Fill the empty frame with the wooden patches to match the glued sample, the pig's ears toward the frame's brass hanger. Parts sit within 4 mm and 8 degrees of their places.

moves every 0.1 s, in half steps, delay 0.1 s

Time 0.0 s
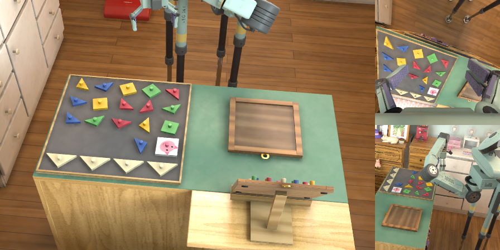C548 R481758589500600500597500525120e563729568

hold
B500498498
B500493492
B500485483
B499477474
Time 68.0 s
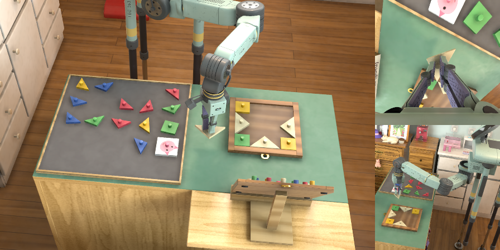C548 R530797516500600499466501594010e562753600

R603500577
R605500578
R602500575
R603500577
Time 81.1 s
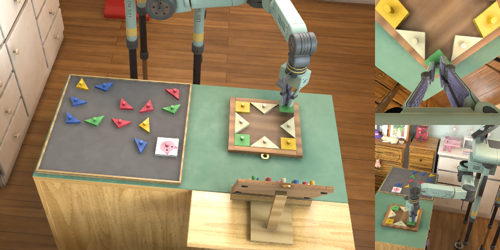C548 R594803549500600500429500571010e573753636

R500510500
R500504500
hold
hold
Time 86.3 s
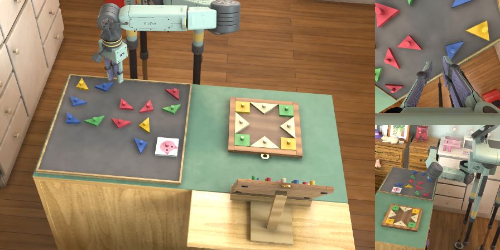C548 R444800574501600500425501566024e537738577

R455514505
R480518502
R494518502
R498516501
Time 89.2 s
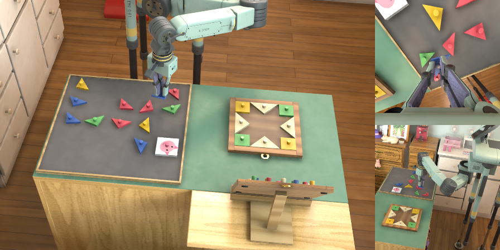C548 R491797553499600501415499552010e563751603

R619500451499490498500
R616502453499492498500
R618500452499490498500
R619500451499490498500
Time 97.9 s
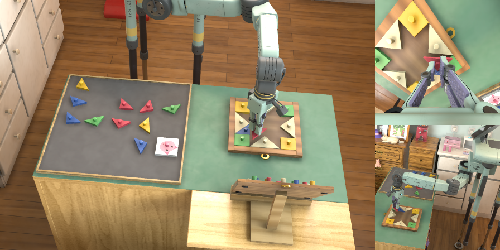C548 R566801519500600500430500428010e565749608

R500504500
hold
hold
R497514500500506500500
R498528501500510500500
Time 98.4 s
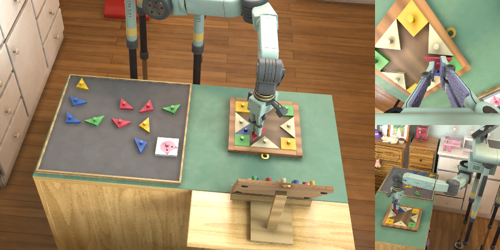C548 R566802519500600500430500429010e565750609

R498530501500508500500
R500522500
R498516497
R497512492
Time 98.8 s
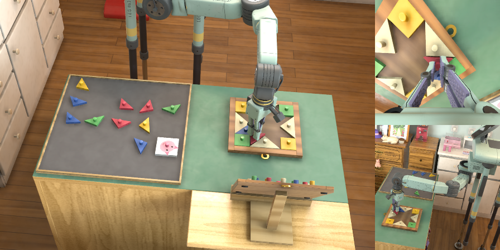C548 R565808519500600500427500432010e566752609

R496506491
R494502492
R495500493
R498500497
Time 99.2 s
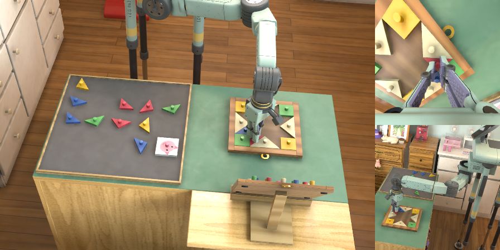C548 R564809517500600500427500432010e565753607

hold
hold
R499500498500500500510
R499500498500500500509
hold
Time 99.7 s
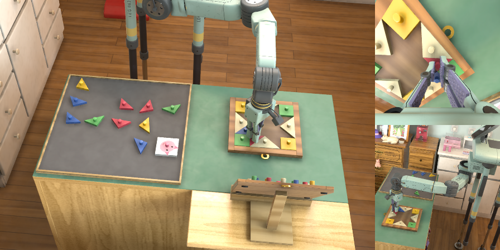C548 R564809517500600501426500432012e565753607

hold
hold
hold
R500478500
R496456501500500500505
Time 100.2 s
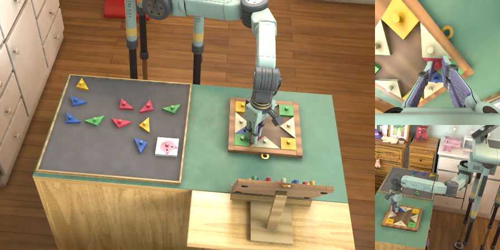C548 R564809517500600501426500432019e565753607

R474454498
R448472495500498500500
R414486492
R391490491500498500500
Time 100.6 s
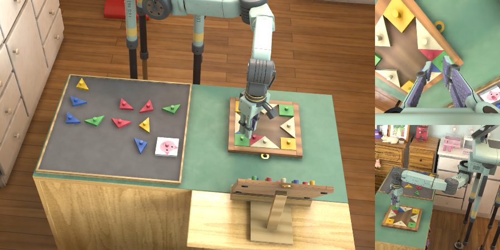C548 R557801516500600500427500432024e564749606

R377494491500498500500
R377498491500496500500
R375502489
R375500489
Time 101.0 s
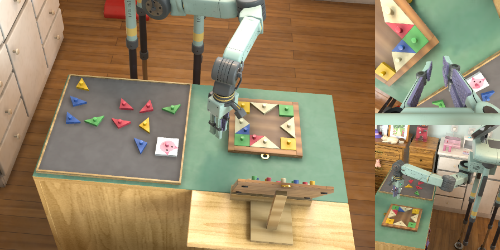C548 R532800514501600500428500430024e561746601

R375500489501498502500
R378500490500496503500
R377500491e458496447
R378500490500498500500e453500443
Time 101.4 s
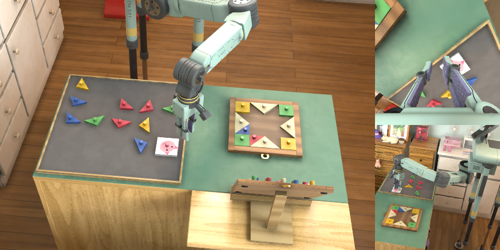C548 R506800512500600500430500429024e553744591

R377500491500498500500
R381502490500496500500
R399506492
R425508494
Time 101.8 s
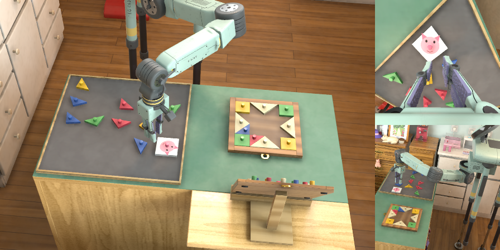C548 R480800510501600500431501427024e542743578

R456514497500498503500
R480518499
R496518501
R500516500
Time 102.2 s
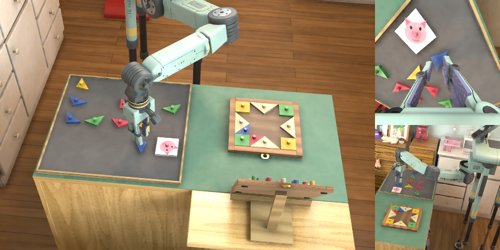C548 R472803510500600500432500427024e536744573

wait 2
R500500500
hold
R500502500
R500514500
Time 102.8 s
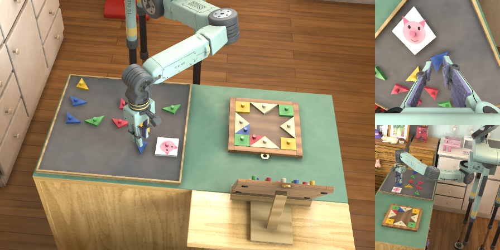C548 R472805510500600500432500427024e537745573

R501528502500500500476
R501528502
R501518502
hold
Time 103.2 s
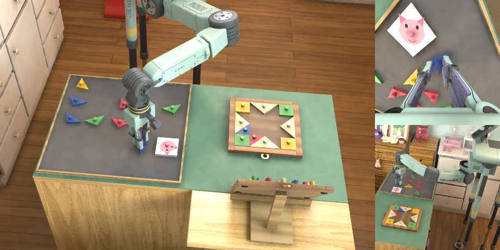C548 R472809510500600500432500427019e537747573

hold
hold
hold
R500476500
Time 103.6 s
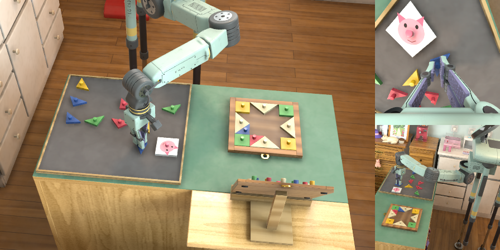C548 R472810510500600500432500427010e537747573

R504450499
R526440502499498498500
R554448504500494500500
R589468506500492500500
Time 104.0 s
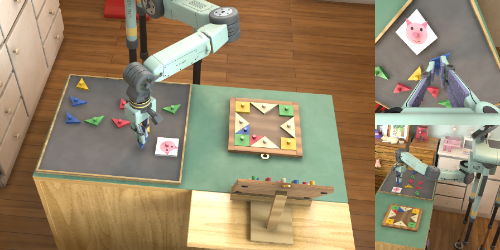C548 R474802510500600500432500426010e538743575

R615484507500490500500
R628496508502490499500
R631500509502490499500
R628502508502490499500e547512553
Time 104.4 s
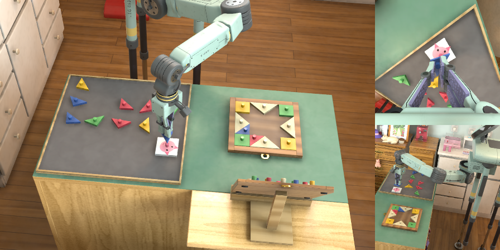C548 R497797511500600500437500422010e548741586

R628500508500490500500e543516551
R628500508500490500500
R626500509499490498500
R631500509500488497500
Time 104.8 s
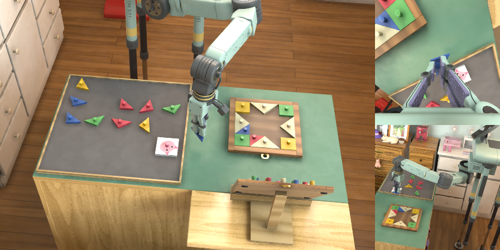C548 R523798513499600500443499418010e558744597

R627500507502490499500
R629500507500490500500
R626500509499490498500
R628500508499490498500
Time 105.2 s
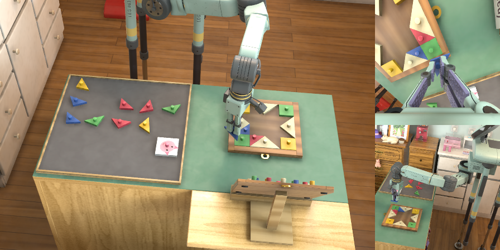C548 R550798515499600500449500414010e562745604

R625502508499490498500
R607506506499490498500
R578510504500492497500
R546514502500494497500
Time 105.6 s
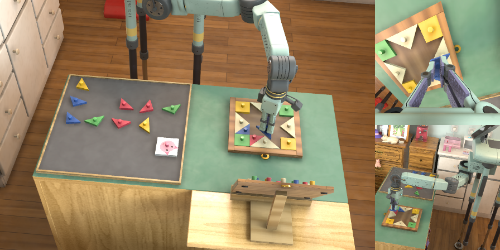C548 R576798517499600500456499410010e564747606

R520518501
R506518501
R500516500
R499510498
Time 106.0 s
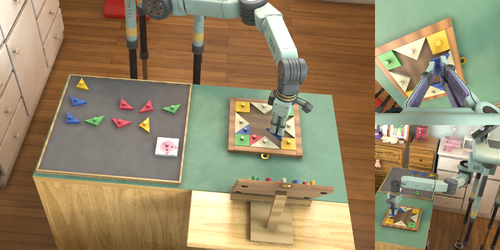C548 R582801517500600500458500409010e564749605

hold
hold
hold
R499514498
R499526498500502500500
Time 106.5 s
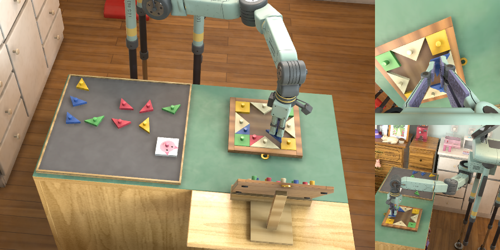C548 R582803517500600500458500409010e564750605

R500530500
R500522500500502500500
R502516496
R503510493
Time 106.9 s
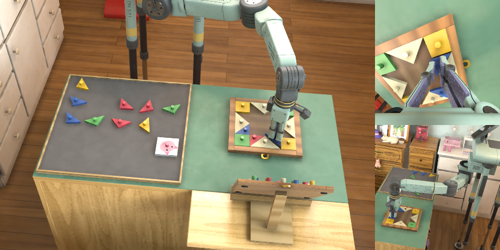C548 R582808517500600500457500410010e565752606

R504506492
R504502492
R504502495
hold
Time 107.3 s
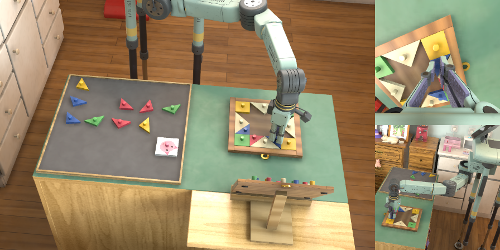C548 R583809516500600500457500410010e564753604

hold
R502500499500500500510
R502500499500500500509
hold
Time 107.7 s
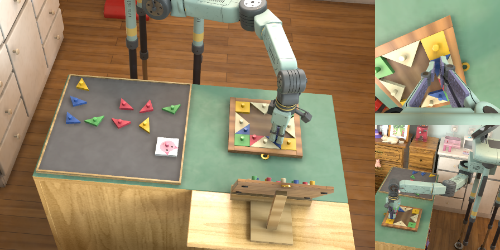C548 R583809515500600500457500410011e564753603

hold
hold
hold
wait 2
R499476498
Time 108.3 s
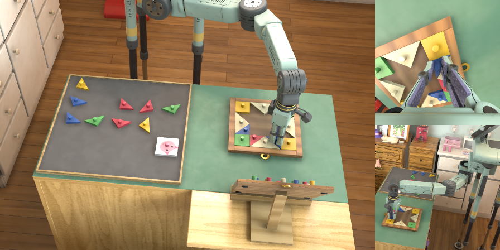C548 R583809515500600500457500410019e564753603

R494454499500500500505
R473454504
R442472508
R406484512
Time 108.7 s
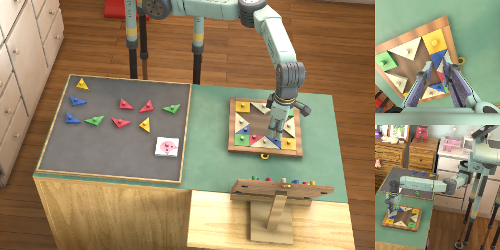C548 R579802516500600500457500410024e563750604

R381490515500502500500
R366494518
R364498519
R362500519e497494495
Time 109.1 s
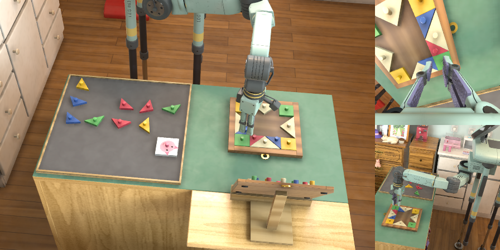C548 R554800519501600500456500410024e564746608

R363500517
R362500519
R362500519501502502500
R361500517
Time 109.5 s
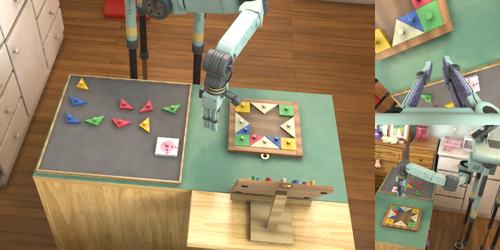C548 R526800523501600500456500410024e563743606

R365500516
R363500517
R366500518
R366500518500502503500
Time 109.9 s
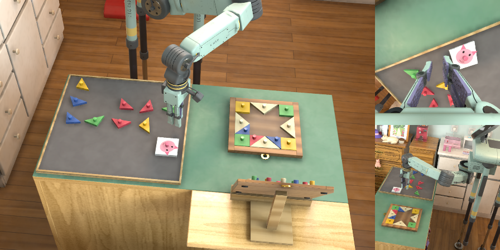C548 R497800527501600500456500410024e556739597

R362500519e446500433
R363500517e442524424
R371502517e436524425
R391506515
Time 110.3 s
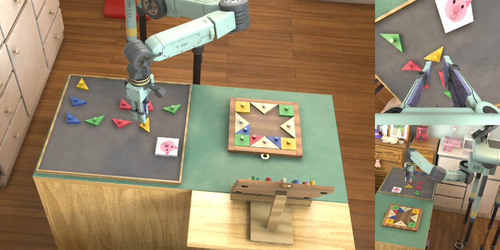C548 R469800530500600500455500411024e545740583

R418510511500502500500
R450514506
R477516502
R494518502
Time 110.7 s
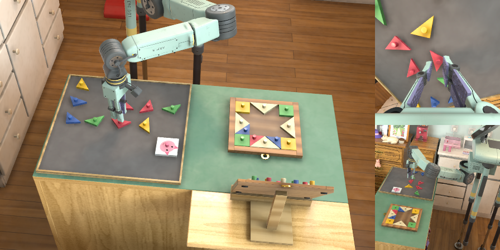C548 R454802532501600500454500411024e534740573

R500516500
R502510499
hold
hold
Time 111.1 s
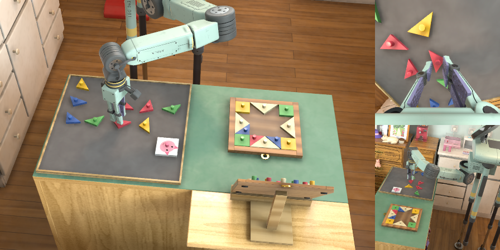C548 R453805532500600500454500411024e534742573

hold
R500516500
R500528500500500500476
R498528501
R500516500
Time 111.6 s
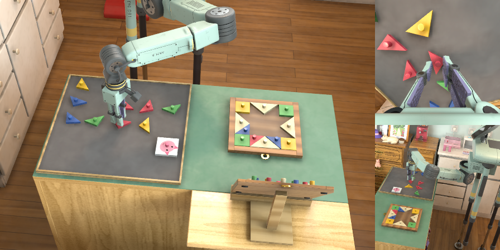C548 R453808532500600500454500411022e534743572

hold
hold
R500478500
R504452499
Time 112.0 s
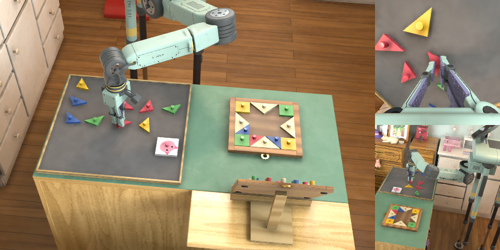C548 R453810532500600500454500411010e534743572

R527440496500506500500
R554446497501510502500
R589466494501514502500e559504546
R615484493500516500500e569514557
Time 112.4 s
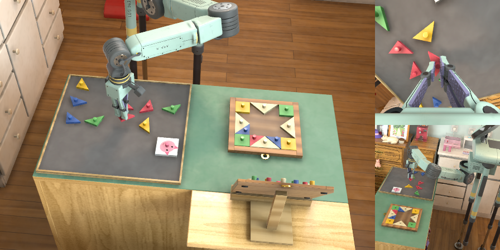C548 R459799532500600500451500413010e537740576

R626496492502516499500e571520563
R630500490502516499500
R630500490499518498500
R625500491499518498500
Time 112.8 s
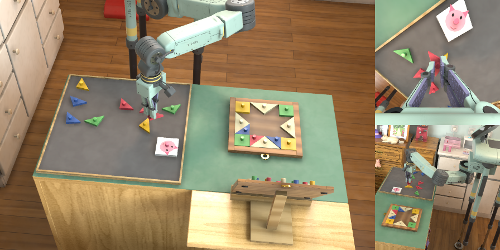C548 R484797530499600500441500419010e552743589

R628500491500516497500
R631500492502516499500
R628502491500518500500
R628500491499518498500e528522547
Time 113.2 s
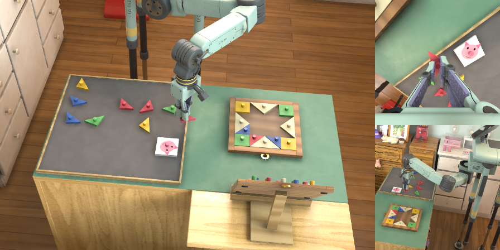C548 R510797528499600500432500427010e562747602

R626500492499516498500
R628500491500516497500
R627500489499518498500
R627502489499518498500
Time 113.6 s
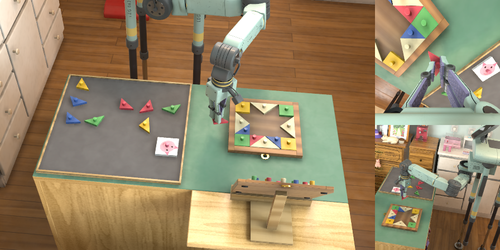C548 R537797527499600500423500436010e567751611

R628502491499516498500
R628500491500516497500
R630500490499518498500
R622500490499518498500
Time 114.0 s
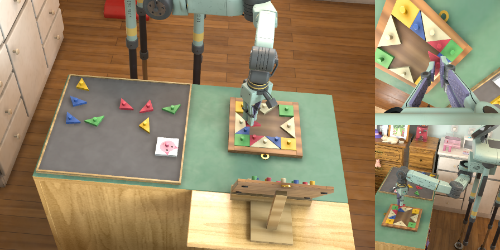C548 R564797525499600500416500446010e568752614

R605504493499516498500
R578510492500514497500
R547516494
R519518496499504498500
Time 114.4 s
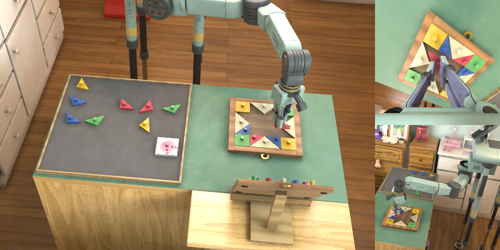C548 R586798524499600500410499456010e567753610

R505518497
R500516497
hold
hold
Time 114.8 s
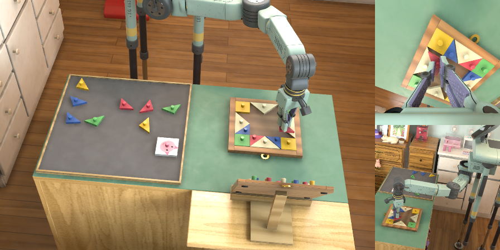C548 R589802523500600500409500458010e567755610

hold
hold
R500514500
R500526500500498500500
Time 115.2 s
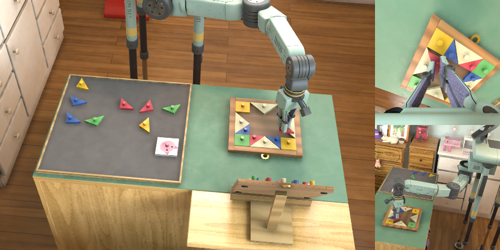C548 R589802523500600500409500458010e567755610

R500530500
R500524497
R503516498
R507510495
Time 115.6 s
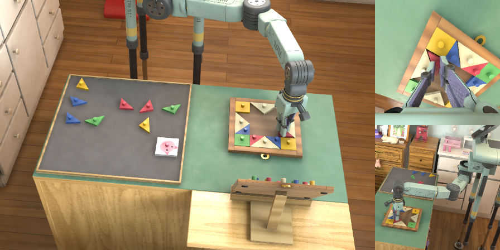C548 R589808523500600500410500457010e567758610

R508506494
R508504494
hold
R503500498
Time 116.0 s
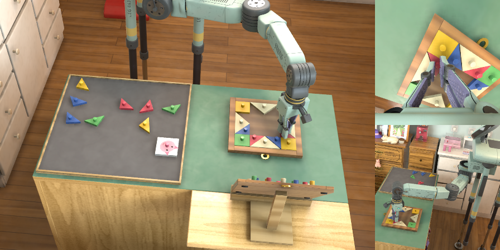C548 R590809522500600500410500457010e567758608

hold
hold
R502502499499500498510
R502502499499500498509
hold
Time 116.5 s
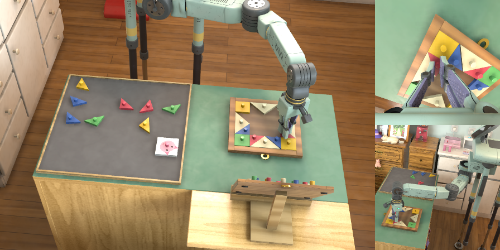C548 R591809522500600500410500457010e567758608

R500500500
hold
hold
hold
R500476500
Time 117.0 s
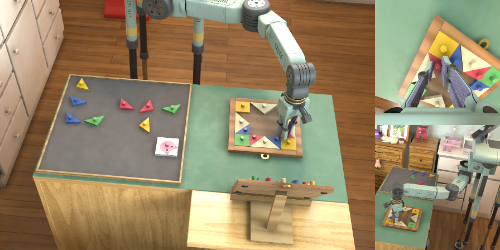C548 R591809522500600500410500457019e567758609

R494456499500500500505
R474456501
R445472505
R411484506
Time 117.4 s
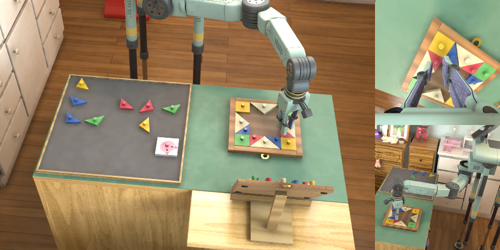C548 R589802522500600500410500457024e567755609

R385490510e508498521
R372496512e505504511
R370500510
R368500510501502502500
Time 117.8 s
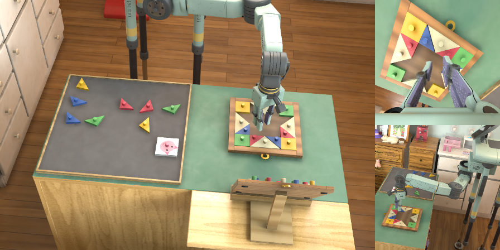C548 R567800524501600499410501457024e568754613

R368500510
R366500511
R366500511
R366500511
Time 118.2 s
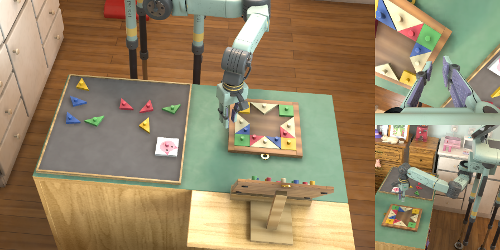C548 R539800526501600500410501457024e567753611

R369500508
R369500508
R369502511
R369500511e461494437
